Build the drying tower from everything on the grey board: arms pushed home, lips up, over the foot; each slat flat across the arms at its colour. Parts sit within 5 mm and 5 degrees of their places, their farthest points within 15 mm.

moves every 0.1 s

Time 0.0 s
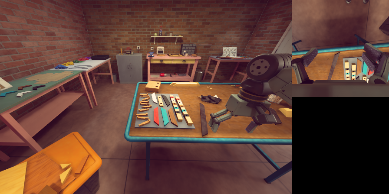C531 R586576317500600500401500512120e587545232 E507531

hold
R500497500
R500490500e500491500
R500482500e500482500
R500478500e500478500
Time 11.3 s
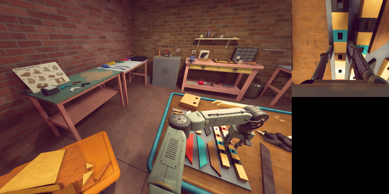C531 R630637339500600500406500534038e541585329 E507531

hold
hold
hold
hold
hold
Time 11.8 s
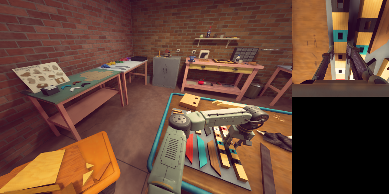C531 R630637339500600500406500534031e541585329 E507531

R501487500500503500500
R501476501500507500500
R501478502499512500500
R501488502499516500500
R502493503499518500500
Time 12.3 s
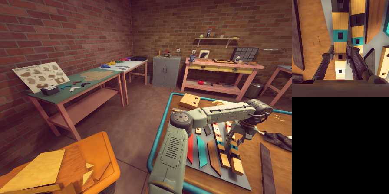C531 R631628340500600499415500553031e542581328 E507531

R501495503500518500500e501493499
R501497502500518499500e499493500
R501497502499518499500
R501497503499518500500
R502498502499519500500
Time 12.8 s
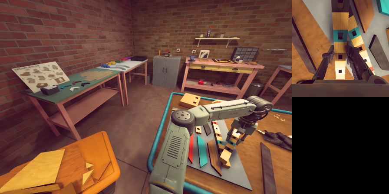C531 R631626341500600498439502579031e543578328 E507531

R502499501500518500500
R501499502500518500500
R501499502500518500500
R501499502500518500500e501496499
R501499502500519500500
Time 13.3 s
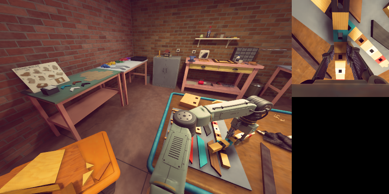C531 R632626342499600497471502596031e545579327 E507531

R500498502499518500500
R500499501499518500500
R501499501500518500500
R501499501501518500500
R501499501500518500500
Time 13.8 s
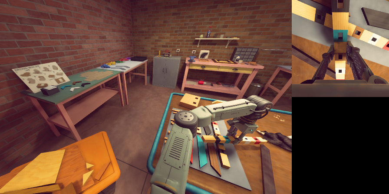C531 R633626343498600497506503600031e546579326 E507531

R500499501500518500500
R500500501500518500500e501496499
R500500501500518500500
R500499501500518500500
R501498501501519500500
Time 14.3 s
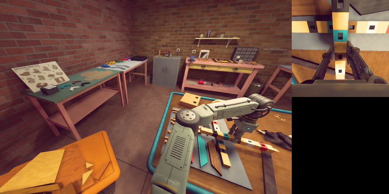C531 R633624343497600498537503593031e547576326 E507531

R501500500501518501500
R500501500500518501500
R500500501500518500500
R500500501500519499500e499497502
R501500501500518500500
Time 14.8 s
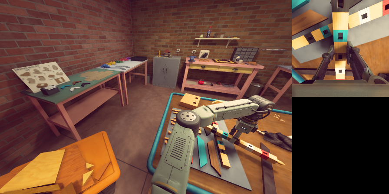C531 R633626344496600500567503574031e547577325 E507531

R501500501500518500500
R500502500500518500500
R500500501500518499500
R500500501500519499500
R500500501500518500500
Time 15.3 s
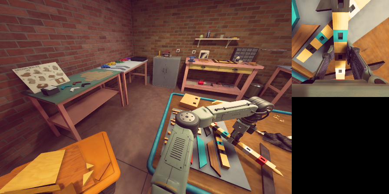C531 R633628344497600501590502543031e547579326 E507531

R501500501500518500500
R501500501499518499500e499497500
R500501501499518499500
R500500502500518499500
R501499501500518499500
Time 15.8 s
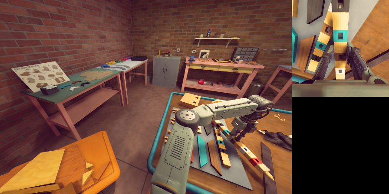C531 R634626345499600501600501509031e547576326 E507531

R501501501499518500500
R501502502499518500500
R501503501500518499500
R500503501500518499500e498499502
R500505501500516500500
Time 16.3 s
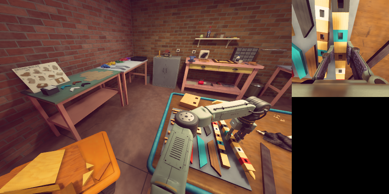C531 R634629346500600500597500474031e546580326 E507531

R500507501499512500500
R500506500500507500500
hold
hold
hold
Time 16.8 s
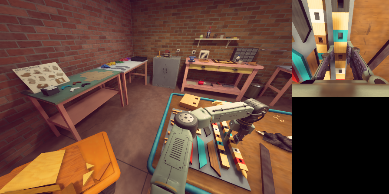C531 R634631346500600500594500466031e546580326 E507531

R501509500499500500500
R501517500
R500516500
R500510500500500499510
R500505500500500499508
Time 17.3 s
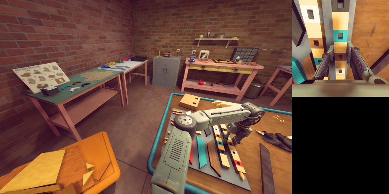C531 R634638346500600500594499466033e546584326 E507531

hold
hold
hold
hold
R499484501
R495469502
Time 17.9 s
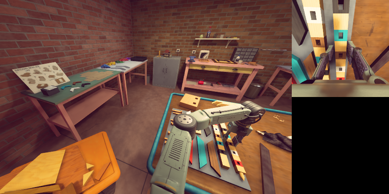C531 R634633346501600500594499466039e546583326 E507531

R481469508500502500500e483483508
R467479515500503500500
R469494515
R479507509500501501500
R492508503
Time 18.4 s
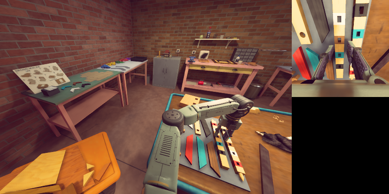C531 R621630351500600500593500463039e534581331 E507531

hold
R500500500
hold
R500502500
R500509500
R500517500
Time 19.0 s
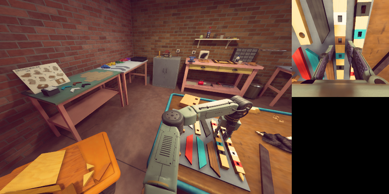C531 R621631352500600500593500463039e534583331 E507531

R499520500
R499519500
R500511500
hold
hold
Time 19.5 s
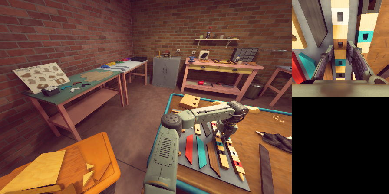C531 R621639351500600500593500463039e533587331 E507531

R500500500500500500461
hold
hold
hold
hold
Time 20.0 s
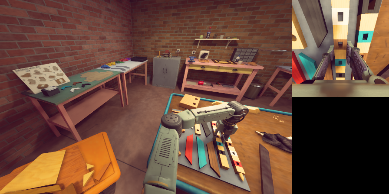C531 R621639352500600500593500463031e533587331 E507531

hold
hold
hold
R500488501500497500500
R501477501500493500500
R501478501500488500500
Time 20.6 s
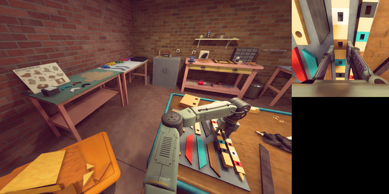C531 R621633352500600500595500470031e534585331 E507531

R501487502499484500500
R501493503499481500500
R502495503500481500500
R502497502500482500500
R502497502500482500500
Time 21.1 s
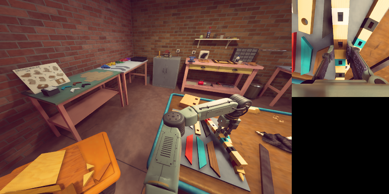C531 R622630353500600499600500501031e535583331 E507531

R501498503499482500500
R501498503499482500500
R501499502500481500500
R501499502500482500500
R501499502500482500500e500498501
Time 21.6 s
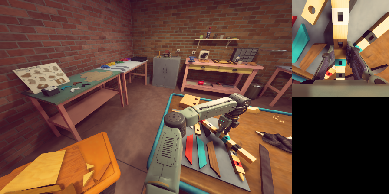C531 R622629354501600498592500539031e537584330 E507531

R501499502500481500500
R501498501500482500500
R501498501500482500500
R501499501500482500500
R501499501500482500500
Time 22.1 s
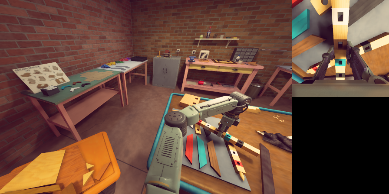C531 R623627355501600498573500569031e537583330 E507531

R501500501500482500500
R501500501499481500500e500498501
R500499501499482500500
R500499501500482500500
R500499500500482500500
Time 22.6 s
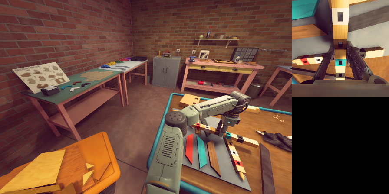C531 R623627356502600498544501590031e537582330 E507531

R500500500500482500500
R500500500500482501500
R500500500500482501500e501498500
R500500501500482500500
R500500501500481500500
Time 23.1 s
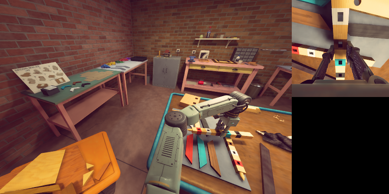C531 R623627356502600499510501599031e537582330 E507531

R500500500500481500500
R501500500500482501500
R500500501500482501500
R500500501500482500500e501497501
R501500501500482500500
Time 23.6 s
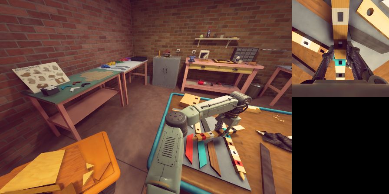C531 R623627356501600499475501597031e538582330 E507531

R501499501500482500500
R501500500500482500500
R500500501500481500500
R501500501500482500500
R501501501500482501500
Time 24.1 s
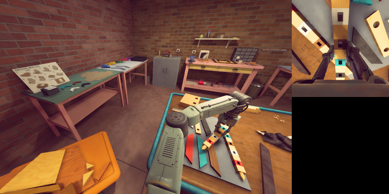C531 R624627357501600500445501584031e539583330 E507531

R501501502500482501500
R501500502500482500500
R500500502500482500500e500498500
R500501502500482500500
R501502502500482500500
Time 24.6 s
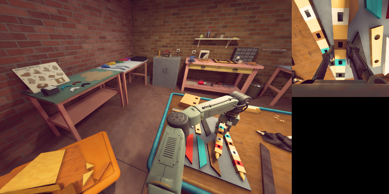C531 R624628358501600500418501557031e540583329 E507531

R501504501500482500500
R501505501500484501500
R501506501500488500500
R501504501500493500500
hold
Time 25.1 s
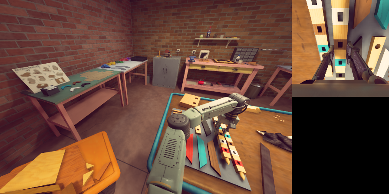C531 R625631359500600500407500537031e541585329 E507531

R500500500
hold
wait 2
R500508499
R500516499
R500516500e498504501
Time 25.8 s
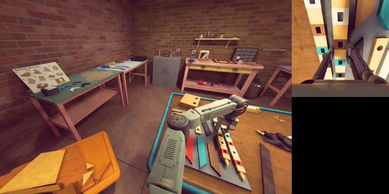C531 R625633358500600500407500537031e541587329 E507531

R500510500500499500510e498503500
R499504500501499500508e499501501
R500502500e498501500
hold
hold
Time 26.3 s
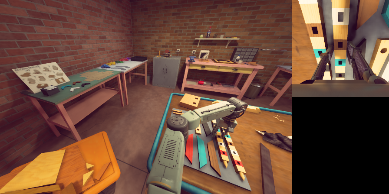C531 R625637358500600501407500536039e540588329 E507531

hold
hold
R498485501500498500500
R496471503500495500487
R491473506501489501500
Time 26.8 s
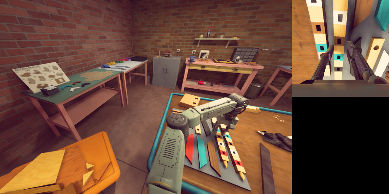C531 R623630359500600501405500531038e540585329 E507531

R487486508502484502500
R485496510503482502500
R485499510503481502500e491496504
R484500510502481502500
R481500511502482502500
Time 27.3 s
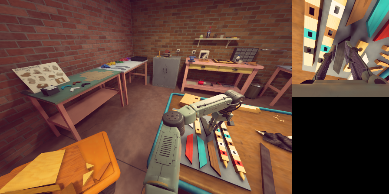C531 R615627365495600505400495497026e535583331 E507531

R477501513503482502500
R475500515503482502500
R471499517503482502500e479495506
R465499520503481502500
R460499523504481502500
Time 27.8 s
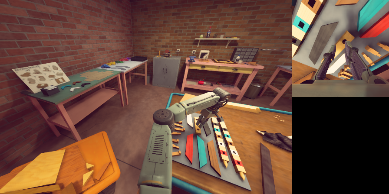C531 R600627373490599508407493465026e524582334 E507531

R459499523504482502500
R461498521503482502500e472486503
R465497519503482502500e477477502
R470495517504482502500e481484500
R474496514504482501500e486493501
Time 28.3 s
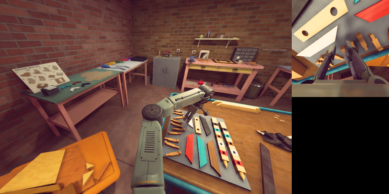C531 R579625385483598510427495432026e511576336 E507531

R478496511504482501500e488496500
R481496509504482501500e494496501
R482498509504481502500e494491499
R483501509503482501500e494489499
R486508506503486501500
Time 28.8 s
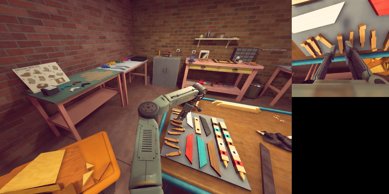C531 R570625389478597510451498413026e506573335 E507531

R490514505502489501500
R495512503
hold
R500500499501500500500
hold
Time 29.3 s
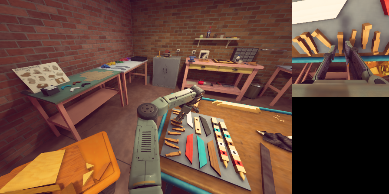C531 R567629390476597511460500408026e505575336 E507531

R500500500500500500500
R500501501
R500507500
R500514500
R500518500
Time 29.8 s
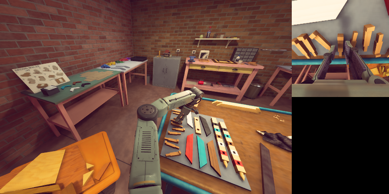C531 R567633391476597510461500408026e505577336 E507531

R500516500
R500510500
hold
hold
R500500500500500500474
hold
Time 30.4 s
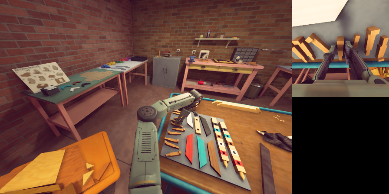C531 R567637391476597510460500408026e505579336 E507531

hold
hold
hold
hold
hold
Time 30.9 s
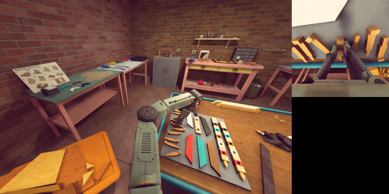C531 R567637391476597510460500408016e505579336 E507531

hold
R500490500e501492500
R500479500e500486499
R500469499e501484499
R500467500e504482499
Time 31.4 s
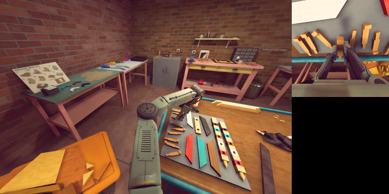C531 R567627390476597510460500408016e505575336 E507531

R500471500
R500479500
R500488500
hold
hold
hold
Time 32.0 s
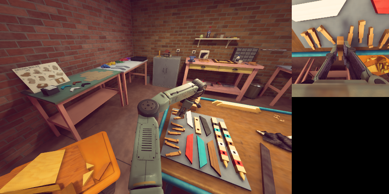C531 R567619390476597510460500408016e506569335 E507531

B500500503
B503500511
B508501522
B512501533
B515502544
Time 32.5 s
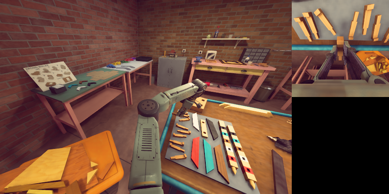C531 R567619390476597511460500408016e504569336 E507531

B518502554
B521502562
B523503568
B524503571
B525503573
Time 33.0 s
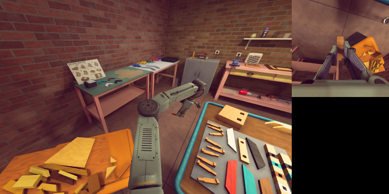C531 R567619390476597510460500408016e506569335 E507531

B525503573
B524503570
B523503569
B521503562
B519503556
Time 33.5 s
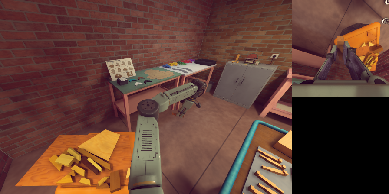C531 R567619390476597510461500408016e506570335 E507531

B516502547
B512501537
B508500525
B505500513
hold
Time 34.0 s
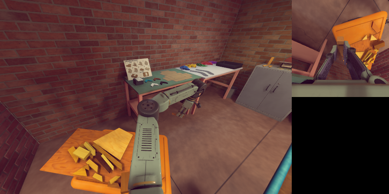C531 R567619390477597510460500408016e506570335 E507531

hold
hold
hold
hold
R500500500 E493501
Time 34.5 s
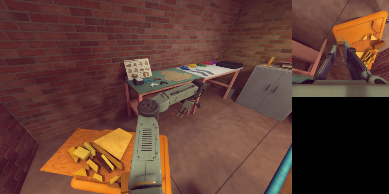C531 R566619391476597510461500408016e506569335 E507531

E471504
E439508
E409512
E392514
E395513
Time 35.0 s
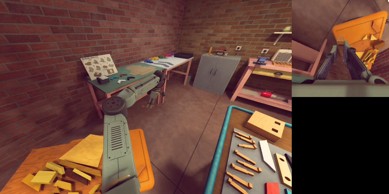C534 R499618403474597500499500400016e464568328 E485534

E418511
E451506
hold
hold
hold
